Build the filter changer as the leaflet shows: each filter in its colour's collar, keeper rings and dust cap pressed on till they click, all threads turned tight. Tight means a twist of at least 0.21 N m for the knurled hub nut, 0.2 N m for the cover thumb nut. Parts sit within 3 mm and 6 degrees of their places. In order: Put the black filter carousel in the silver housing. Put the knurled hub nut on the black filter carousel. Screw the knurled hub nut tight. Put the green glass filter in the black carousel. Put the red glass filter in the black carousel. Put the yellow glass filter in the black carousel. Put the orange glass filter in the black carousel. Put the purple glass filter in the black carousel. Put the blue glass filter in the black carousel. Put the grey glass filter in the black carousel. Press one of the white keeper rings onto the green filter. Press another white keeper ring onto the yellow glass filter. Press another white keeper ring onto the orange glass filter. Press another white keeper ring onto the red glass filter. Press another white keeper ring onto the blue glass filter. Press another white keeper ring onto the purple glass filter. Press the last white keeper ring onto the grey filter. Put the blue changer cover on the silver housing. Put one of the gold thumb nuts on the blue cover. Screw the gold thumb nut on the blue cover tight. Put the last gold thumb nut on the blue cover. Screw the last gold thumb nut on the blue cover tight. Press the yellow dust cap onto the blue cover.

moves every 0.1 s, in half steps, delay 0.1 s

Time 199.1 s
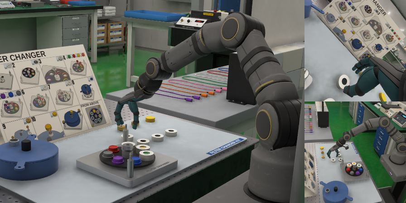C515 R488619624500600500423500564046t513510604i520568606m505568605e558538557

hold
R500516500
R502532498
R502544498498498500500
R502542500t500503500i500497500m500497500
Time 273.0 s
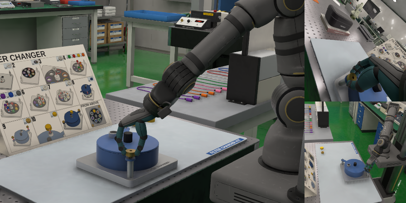C515 R493610540500600499412501547018t513524604i521554606m505555606e578516551

R501498504502632500500
R501500504502634500500
R501500504500634500500
R501500504500632500500
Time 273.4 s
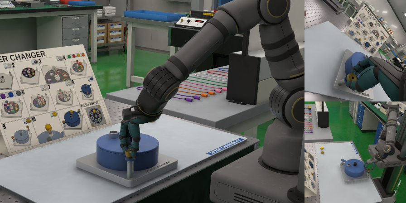C515 R493609541499600500471500596019t514523604i521554605m505555606e565521546

R501500504500632500500
R504500503500632500500
R502500502500612498500
R502500502500570498500
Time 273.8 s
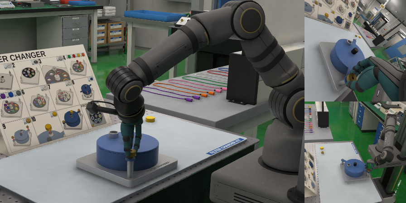C515 R493610541499600500545500589019t514523605i520554605m505555606e551531543

Rt499515495
R502498500500506500500t499514496i498494498m500493497
Rt500516495i498493497m500492496
hold
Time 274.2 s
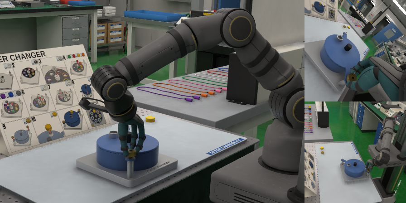C515 R493610541500600501557499582019t513523604i520554605m506555605e549533543

R504500501500496500500t500509498i500496499m500495499
R502498500500492500500t500501500i500499500m500499500
R502498502500468500500t500499500i500501500m500501500
R502500502500426500500t500499500i500501500m500502500
R502500502500386500500t499498500i500502500m500502500
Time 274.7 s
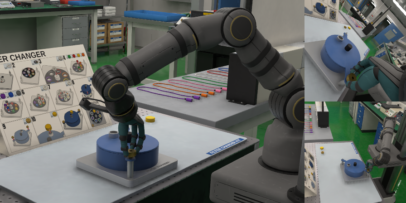C515 R493610541500600501549499587022t513521605i520555605m506556606e551531543

R502498500500364500500t499498500i500503500m500503500
R502496502500358500500t499494500i500507500m500507500
R502498500500358500500m500506499
R502498502500358500500t500497500m500504500
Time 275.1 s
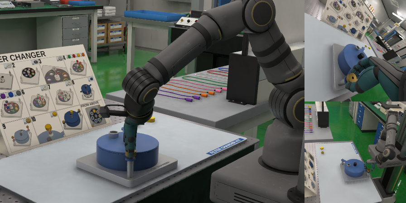C515 R493610541500600500474500597030t513517605i520559605m506561606e566521546

R502498500500358500500
R502498502500368500500t500501500
R502498500500390500500
R502498502500412500500
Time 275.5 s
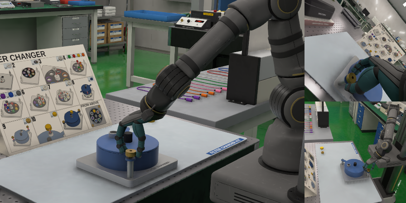C515 R494610541500600500412500548034t513516605i520562605m506563606e579516551

R502500502500424500500
R501500504500434500500
R499498504500442502500
R497498504500450502500
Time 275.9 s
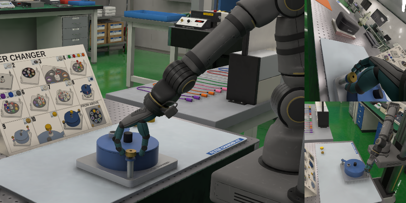C515 R494610541501600501400501505034t512516605i520562605m506563606e582515553

R497500504500456500500
R497500504500456500500
R500500502500456500500
R500500500500450500500e485504536
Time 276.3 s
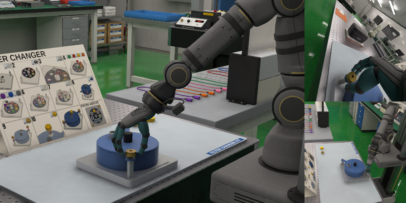C515 R494610541500600501402500478034t512516605i520562605m506563606e581515556

R500500500500426500500
R498498500500396500500
R498496502498372500500
R500498502498362500500
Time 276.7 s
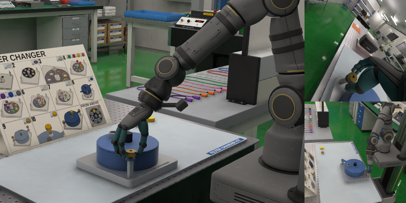C515 R494610540500600501422500437034t512516605i520562605m506563606e575518567

R501500504500358498500
R501502504500358498500
R501502506502358498500
R501502506502358498500
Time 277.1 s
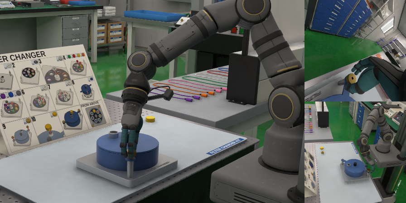C515 R493609540499600500494500400034t512516605i520562605m506563606e560530580

R501502504502358498500
R502502502504362499500t500503500i500498500m500497500
R502504502504396499500t500506500i500495500m500494500
R502502502504436499500
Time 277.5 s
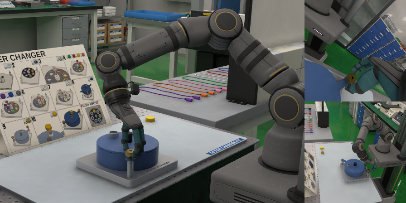C515 R493609541499600499569500428032t513517605i520561605m506562606e545542577

R502502502502472498500t500505500i500495500m500494500
Rt500505500i500495500m500494500
Rt500500499i500495500m500494500
Ri500495500m500499499
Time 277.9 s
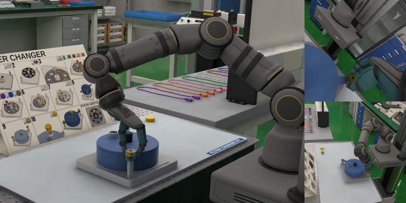C515 R494609541500600500582500442021t513522605i520556605m506556606e543544575

Rt500506498i499498499m499496498
R499500504502504500500t501513497i499497498m499494497
R500500502500540500500t501519495i499494497m499491496
R500500502500582500500i499493498
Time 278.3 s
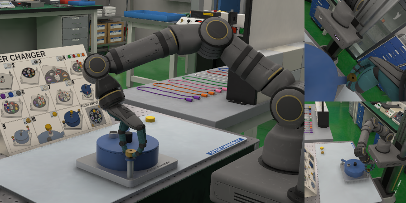C515 R494610541500600500581500441020t513523604i520555605m505555606e544543576

R502498502500616502500
R502498502500628502500
R502498502498632502500
R500500502498634502500
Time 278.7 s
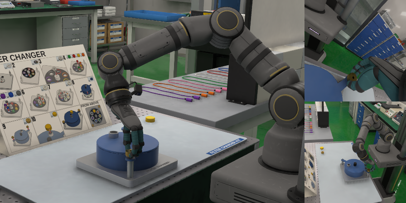C515 R494610541499600501530501405019t512524604i520554605m505555605e556533580

R500500502498634502500
R500500502498634500500
R500500502498634500500
R499500504500630500500
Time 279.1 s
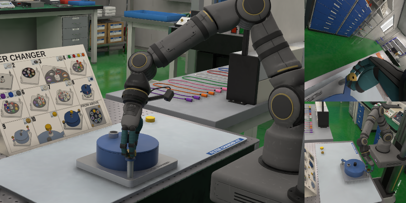C515 R494610540500600500453500412019t512524604i520554605m505555605e571521573

R501500504500610502500
R501500504502584502500
R501500504500566502500
R499500504500558500500
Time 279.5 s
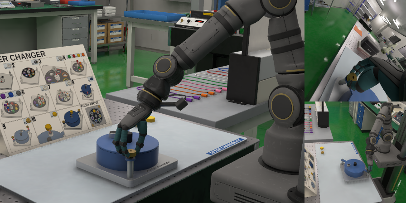C515 R494610540500600500410500456018t512524604i520555605m505556605e579516560

R499500504500554500500
R500498502500550500500
R500498502500546500500t501514496i498491498m500490497
R500498502498544502500
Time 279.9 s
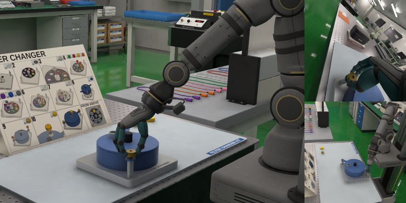C515 R494610540500600501401500486018t513524604i520555605m505556605e581515554

R500498502498544502500
R501498504500544502500
R501500504500554500500
R499500504500580500500e480506478
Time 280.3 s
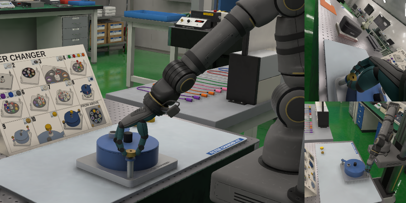C515 R494610540500600500401500512018t512524604i520555606m505555606e581515552

R499500504500608500500
R499498504500628500500
R499498504500634500500
R501500504500634500500
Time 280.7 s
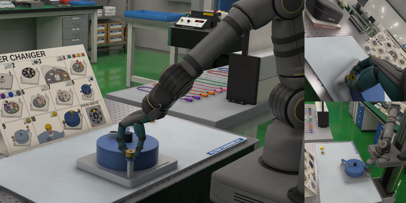C515 R493610541500600500426500567018t513523604i520554605m505554606e573518547

R502500502500632500500
R502500502500632500500t502517495i499494498m500492497
R502500502500632500500
R502500502500632500500
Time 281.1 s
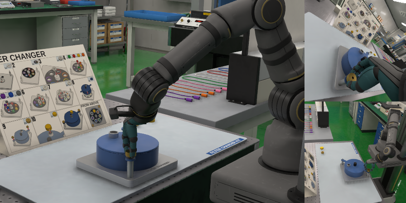C515 R493610541500600500495500600018t512523604i520554605m505554606e559525541

R502500502500618500500
R502500502500580500500
hold
hold
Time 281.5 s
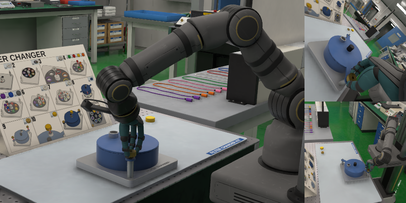C515 R493610541499600501555500584018t512523604i520554605m506554606e551533539

Rt502513496i499495498m500494497
Rt502512497m500494498
Rt501508498i499497499m500496498
R502498502500494500500t500502500i500499500m500499500
R502498502500476500500t500499500i500501500m500501500
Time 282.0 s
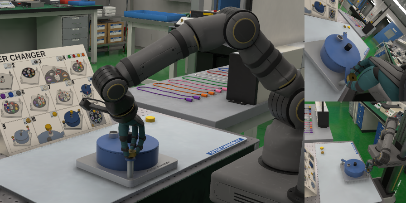C515 R493610541499600501556500583019t512522604i520554605m506555606e551533539

R502498502500434500500t500499500i500501500m500501500
R502500502500394500500t500499500i500502500m500502500
R502500502500368500500t500498500i500503500m500503500
R502498502500360500500t500494500i500507500m500507500
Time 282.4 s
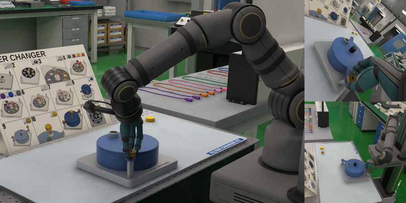C515 R494610541499600500520500598024t512520605i520556605m506557606e559526540

R500498500502358500500t500494499
R500498500502358500500t500496499
R502498500502358500500t500500499
R502498500500366500500t500501500m500500499
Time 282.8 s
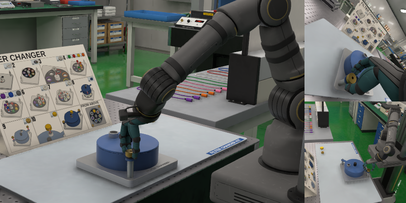C515 R493610541500600500441499580035t512515604i520562605m506563606e573518547

R504498503500386500500
R502498502500410500500
R502500502500424500500
R500500502498434500500
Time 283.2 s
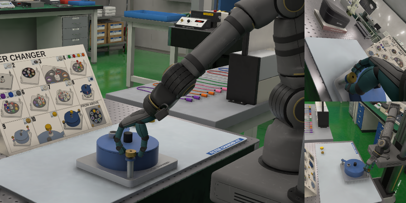C515 R494610541500600501404500527034t512516604i520562605m506563605e581515551

R499500504500442500500
R497498504500450500500
R499498504502456500500
R499498504500458500500
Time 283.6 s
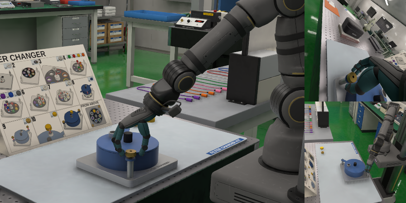C515 R494610541500600501400500494034t512516604i520562605m506563605e581515553

R500500502500458500500
R500500502500458500500
R500500500500446500500
R500498500500420500500e469510545
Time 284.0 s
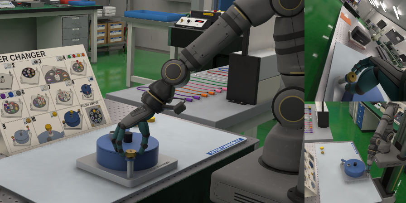C515 R494610541500600501405501470034t512516604i520562605m506563605e580516556

R498498500498392500500
R498498502498372500500
R498498502498362500500
R500500502500360500500
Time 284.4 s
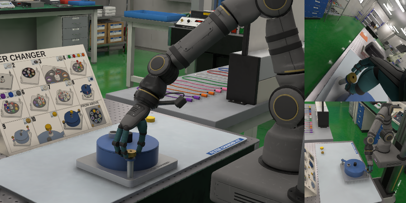C515 R494610540500600500440500420034t512516604i520562605m506563605e570520568

R501500504500358498500
R501502504502358498500
R501502504502358498500
R502502502502358498500
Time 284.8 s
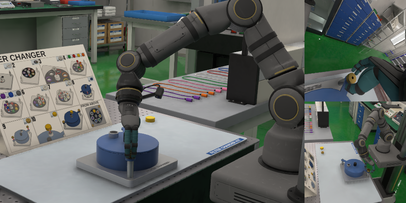C515 R493609541499600500519500402034t512516604i520562605m506563605e555531575

R502502502502368498500t500503500i500497500m500497500
R502500502502404498500t500504500i500495500m500496500
R500500502502444498500t500504500m500496500
Rt500504500i500495500m500496500
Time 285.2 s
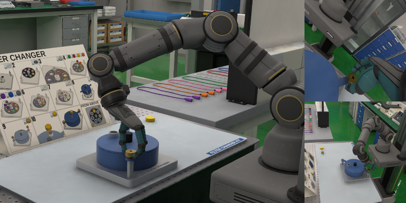C515 R493610541500600499578500437029t513518604i520559605m506560605e544541572

R502500500502492500500t500504500i500495500m500496500
R502500500i500495500m500496500
Rt500504500i500497500m500501500
Rt500501500i499499500m499500500
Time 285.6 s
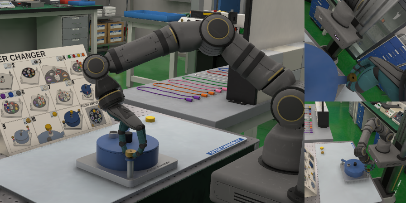C515 R494610541500600500582500442021t513521604i520555605m506556605e544541571

R500500502500510500500t501506499i499497499m500497499
R502500502500548500500t501512497i499494498m500494498
R502500502500590500500t501508498i499495499m500496499e547454519
R502500502500620502500t501509498i499495499m500496499
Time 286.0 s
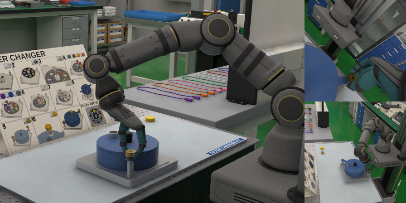C515 R494610541500600500573500431019t513523604i520554605m506556605e547538573

R502498502498630502500t502510497i499495498
R500500502498632502500t502512497i499494498m500495498
R500500502498634502500t502514496i499493498m499494498
R500500502498634500500
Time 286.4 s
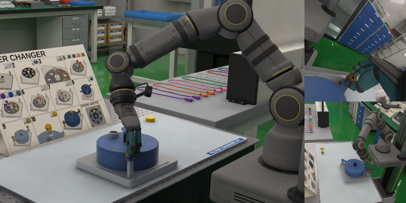C515 R494610541500600500507500400019t512523604i520554605m506556605e561526574

R502498502500634500500
R500500502500632500500t502515496i498491498m500493498
R499500504500626502500
R499500504500604502500
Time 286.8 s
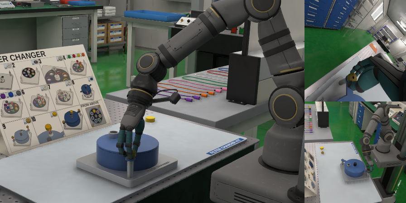C515 R494610540500600500434501425018t512524604i520554605m505555605e574518564

R501500504500578502500
R501500504500560502500
R501500504500554500500
R501500504500552500500
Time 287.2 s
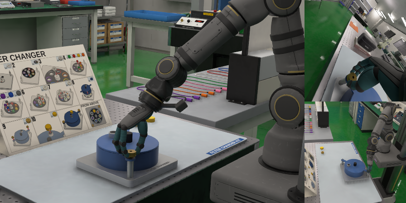C515 R494610540500600500406500465018t513524604i520555606m505555605e580515557

R499500504500548500500
R500500502500544500500
R502500502500542500500
R502500502500542500500
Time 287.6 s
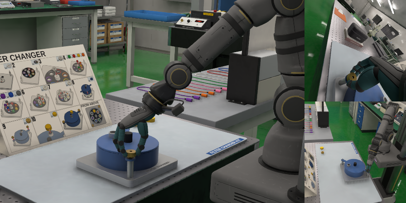C515 R494610540500600500400500492018t513524604i520555606m505556605e581515553

R501500504500544500500e502502480
R499500504500548500500
R499500504500572500500
R499500504500600500500
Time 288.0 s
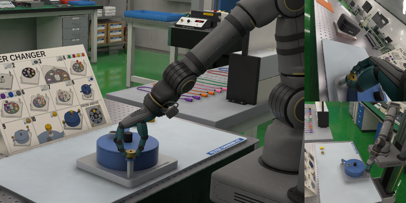C515 R494610540500600500402500517018t513524604i520555606m505556605e581515550

R499500506500622500500
R499500504500632500500
R501500504500634500500
R501500504500634500500
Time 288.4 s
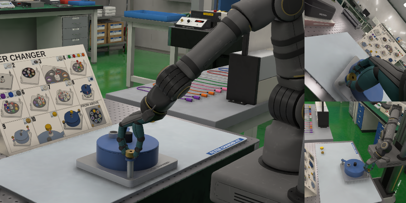C515 R493610541500600500436500577018t513523604i520554606m505555605e572519542

R501500504500632500500t500515495i499491497
R501500504500632500500
R501500504500632500500
R502500502500628500500
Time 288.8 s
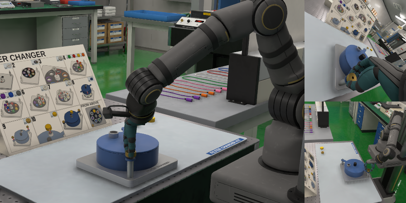C515 R493610541499600500508500600018t512523604i521553605m505554605e559527534

R502500502498594500500
R502500502498552500500
hold
hold
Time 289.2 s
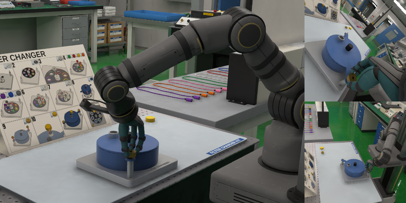C515 R493610541499600501556500583018t511523604i521553605m505554605e552533533

hold
R502500502500492500500t502509498i499496499m500497499
R502500502500480500500t500501500i500499500m500499500
R502498502500442500500t500499500i500501500m500501500
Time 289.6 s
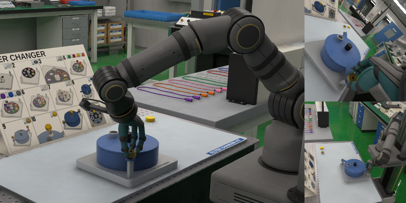C515 R493610541499600501554500584019t512522604i521553605m505555605e553533533

R502500502500402500500t500499500i500502500m500502500
R502500500500372498500t499499500i500503500m500503500
R502498500500360498500t499498500i500503500m500503500
R500498500500358500500t500495500i500508500m500506500
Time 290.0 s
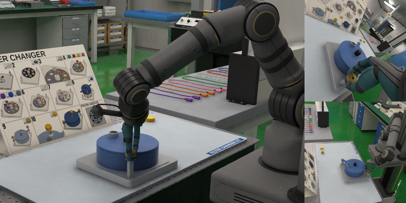C515 R494610541500600500493500600024t512519605i521556606m505557605e563524536

R500498502500358500500
R502500500500358500500t501498500i499505500
R502498500500362500500
R502498500500382502500
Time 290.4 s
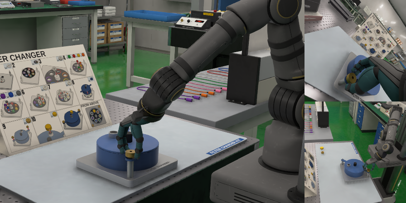C515 R494610541501600500422500562034t512516605i520562606m505562605e576517546

R502498502500406502500
R502500502500426500500
R502500502500434500500
R500498502500440500500
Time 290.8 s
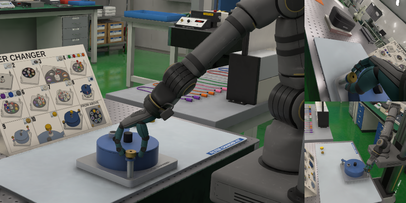C515 R494610541500600501401500516033t512516605i520562606m505562605e581515551

R499498504500448500500
R497498504500454500500
R499498504500458500500
R500500502500458500500
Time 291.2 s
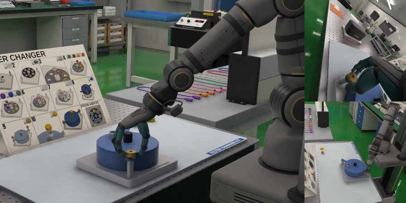C515 R494610541500600501401501487033t512516605i520562606m505562605e581515553

R500498502500458500500e489502524
R500500500500454500500
R500498502500432500500
R500498500500404500500
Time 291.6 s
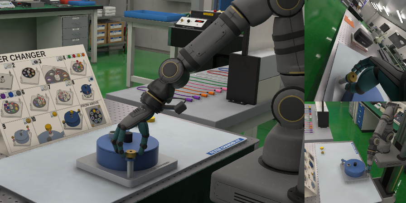C515 R494610541501600501408501460033t512516605i520562606m505562605e579516557

R498498502498378500500
R498498502498366500500e425538573
R499500504500360500500
R501500504500358500500
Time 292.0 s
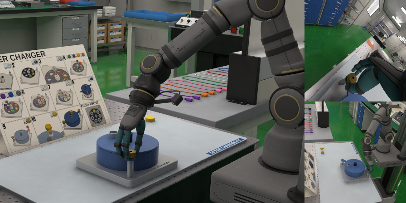C515 R493610540499600500459500409033t512516605i520562606m505562605e568521568

R501502504500358498500
R501502504502358498500
R501502506502358498500
R501502504502360498500t500503500i500498500m500499500
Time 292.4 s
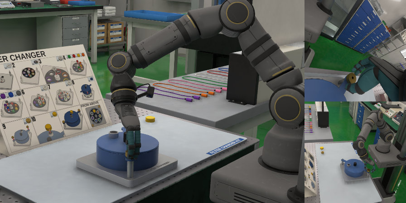C515 R494610541499600499541500409033t512516605i520562606m505562605e552533574

R501502504502388498500t500507500i500494500m500495500
R500502502504428499500
R502500502504466499500t500506500i500494500m500495500
Rt500505500i500494500m500495500
